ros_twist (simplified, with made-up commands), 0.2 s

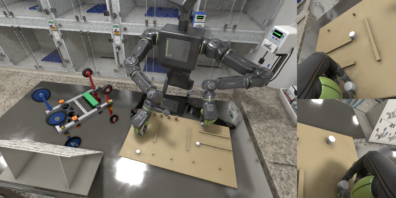R 641 -9 23, 0 0 -100, 91 -42 0, 4, tips 16 33 124, 16 61 125, 6 44 71, -10 40 63, -21 39 57. L 443 289 24, 0 0 -100, -90 -43 0, 4, tips 15 -33 124, 16 -61 125, 6 -44 72, -10 -40 64, -21 -39 58. Base. Camera 1064 212 725, -67 -29 -69, -40 92 1

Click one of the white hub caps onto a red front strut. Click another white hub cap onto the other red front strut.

right_twist: {linear: {x: 0.002, y: -0.003, z: 0.036}, angular: {x: 0.09, y: 0.02, z: 0.00}}
right_gripper: {position: 0.000}
right_thumb: {thumb_x: 0.000, thumb_y: 0.000, thumb_z: 0.000}
right_index: {index_x: 0.000, index_y: 0.000, index_z: 0.000}
right_middle: {middle_x: 0.000, middle_y: 0.000, middle_z: -0.005}
right_ring: {ring_x: 0.000, ring_y: 0.000, ring_z: -0.005}
right_little: {little_x: 0.001, little_y: 0.000, little_z: -0.005}
left_twist: {linear: {x: 0.005, y: 0.000, z: 0.034}, angular: {x: -0.03, y: 0.00, z: 0.00}}
left_gripper: {position: 0.000}
left_thumb: {thumb_x: 0.000, thumb_y: 0.000, thumb_z: 0.000}
left_index: {index_x: 0.000, index_y: 0.000, index_z: 0.000}
left_middle: {middle_x: 0.000, middle_y: -0.001, middle_z: -0.013}
left_ring: {ring_x: 0.000, ring_y: 0.000, ring_z: -0.010}
left_little: {little_x: 0.003, little_y: -0.003, little_z: -0.007}
cmd_vel: {linear: {x: 0.000, y: 0.000}, angular: {z: 0.00}}
